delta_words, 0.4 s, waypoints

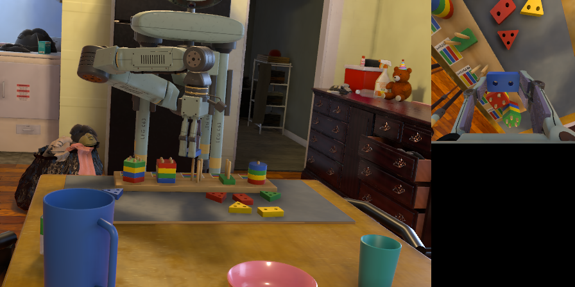R -40 315 1444, -1 100 0, -29 0 -96, 60. Base. Camera 451, 2 20 98, 100 -8 0

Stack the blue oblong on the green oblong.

R right 105 down 14 away 76 ccw 28 close 8
